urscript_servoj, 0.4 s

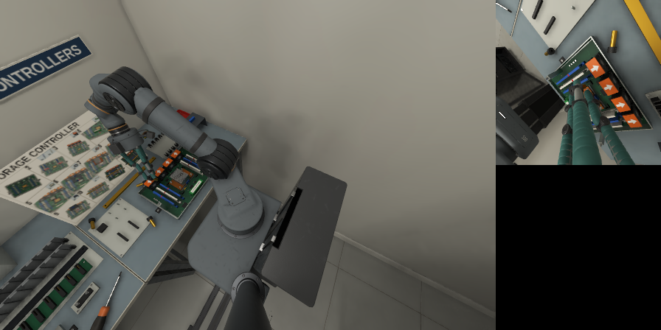R joints 34 -39 46 82 -9 92 -123, 501 30 113, -42 27 -87, 91 10 -41, 24. Torso joints 791. Base. Camera -28 109 751, 25 -44 -86, -87 -49 0
servoj([0.5972, -0.6860, 0.8080, 1.4238, -0.1600, 1.6081, -2.1414])
rq_move(207)
set_torso([0.791])
set_base([0.000, 0.000, 0.0000])

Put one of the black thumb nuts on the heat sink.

servoj([0.7348, -0.6205, 0.9727, 1.4060, -0.0634, 1.6935, -2.6960])
rq_move(218)
set_base([0.000, 0.000, -0.0001])
